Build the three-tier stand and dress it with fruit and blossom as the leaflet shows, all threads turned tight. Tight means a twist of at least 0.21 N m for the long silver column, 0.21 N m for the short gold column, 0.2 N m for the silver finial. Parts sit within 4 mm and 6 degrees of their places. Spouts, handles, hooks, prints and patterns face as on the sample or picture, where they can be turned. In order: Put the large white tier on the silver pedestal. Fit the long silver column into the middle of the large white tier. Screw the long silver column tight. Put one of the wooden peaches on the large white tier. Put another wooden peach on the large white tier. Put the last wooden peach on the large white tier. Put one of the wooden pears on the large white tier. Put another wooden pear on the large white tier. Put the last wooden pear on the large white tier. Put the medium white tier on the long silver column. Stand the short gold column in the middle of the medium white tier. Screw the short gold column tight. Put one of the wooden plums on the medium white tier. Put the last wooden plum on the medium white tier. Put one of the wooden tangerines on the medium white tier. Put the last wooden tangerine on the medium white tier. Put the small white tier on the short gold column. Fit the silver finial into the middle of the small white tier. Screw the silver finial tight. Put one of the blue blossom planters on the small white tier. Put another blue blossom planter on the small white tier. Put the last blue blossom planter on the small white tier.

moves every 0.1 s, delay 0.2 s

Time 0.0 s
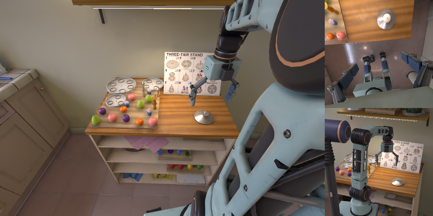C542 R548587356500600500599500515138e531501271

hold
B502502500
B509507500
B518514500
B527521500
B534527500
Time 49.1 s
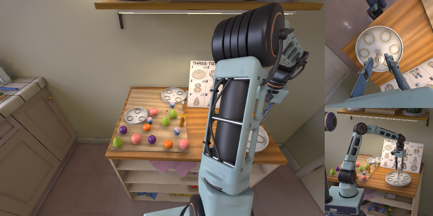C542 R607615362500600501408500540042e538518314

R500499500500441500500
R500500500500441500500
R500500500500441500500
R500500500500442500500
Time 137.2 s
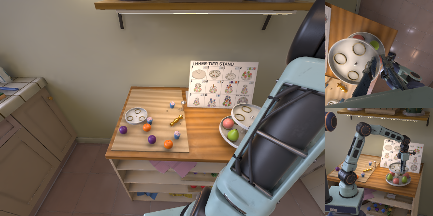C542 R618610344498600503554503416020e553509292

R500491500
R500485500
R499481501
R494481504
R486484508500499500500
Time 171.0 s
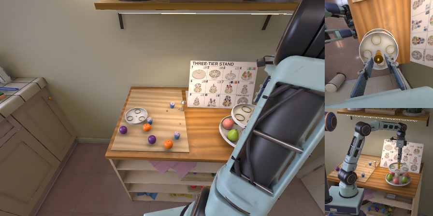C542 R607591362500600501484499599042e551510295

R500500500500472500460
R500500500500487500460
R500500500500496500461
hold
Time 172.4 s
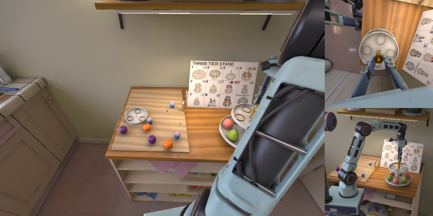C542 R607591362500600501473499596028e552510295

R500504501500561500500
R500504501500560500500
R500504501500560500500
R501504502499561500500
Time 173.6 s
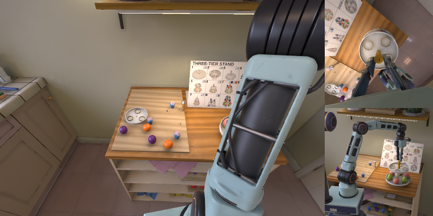C542 R607591362500600501566501425028e544511301

R503504501500562500500
R503504501500561500500
R503504500500561500500
R503504500500562500500
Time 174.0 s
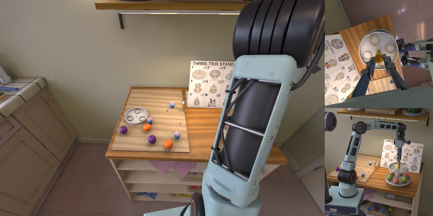C542 R606591362500600500494500400028e541512304

R503504500500561500500
R503504499500561500500
R503504499500561500500e490509515
R503504499499561500500e489511517
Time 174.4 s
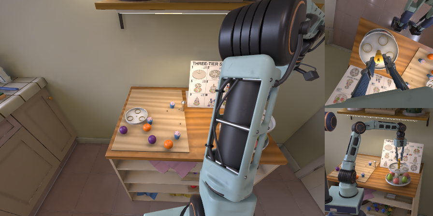C542 R606591362500600501418500443028e538514308

R502503499499557500500e490510515
R502503498499539500500
R501502498499519500514
hold
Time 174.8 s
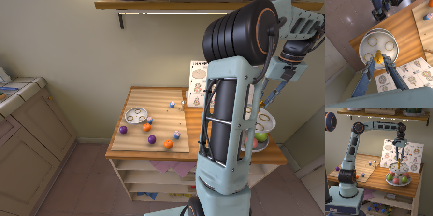C542 R607591362500600501406499534028e534517314

hold
hold
R500500501500496500500
R500499501500475500500
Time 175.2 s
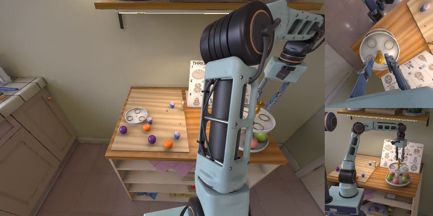C542 R607592362500600500409500542043e533518315

R500498500500453500500
R500498500501443500500
R500500500501441500500
R500500500500440500500
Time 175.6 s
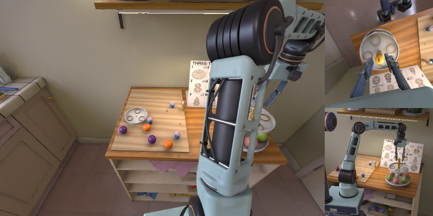C542 R607591362500600500400500496043e534516313

R500500500500441500500
R500500500500440500500
R500500500500440500500
R500500500500440500500
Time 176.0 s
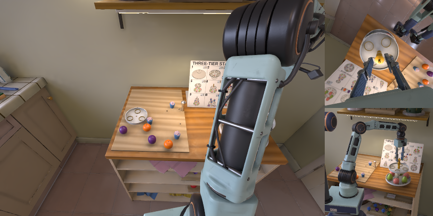C542 R607591362500600501440500420042e539513307

R500500500500441500500
R500500500500440501500
R500500500500440501500
R501500500501441500500
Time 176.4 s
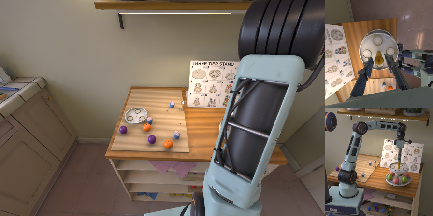C542 R607591362500600500526500403043e542512303

R500500500501441500500
R500500500500449500500
R500500501500460500460
R500500500500478500460
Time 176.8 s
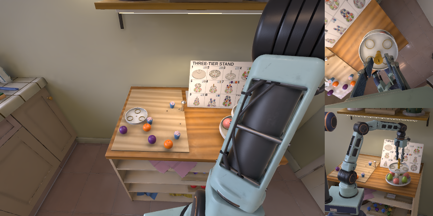C542 R607591362499600501591501458042e546511300

R500500499500492500460
R499500500500499500464
hold
hold
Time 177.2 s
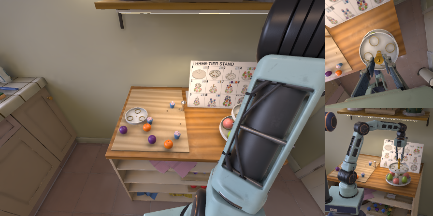C542 R607591362499600500599501486030e547511299

hold
hold
R502502499500511500500
R502505499500530500500
R502507500500544500500
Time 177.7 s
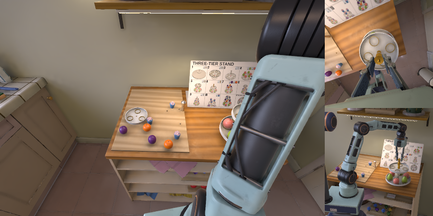C542 R606591362499600500599501485029e547511299

R502508500499549500500
R501509500499548500500
R501508500499549500500
R501508500499547500500
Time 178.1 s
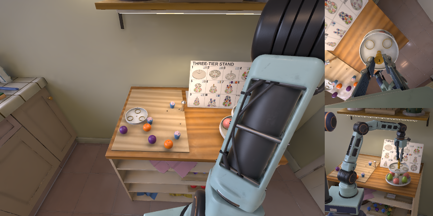C542 R607591363499600501577501436029e546511301

R501508500499533500500
R501508500499518500500
R501508500499508500500
hold
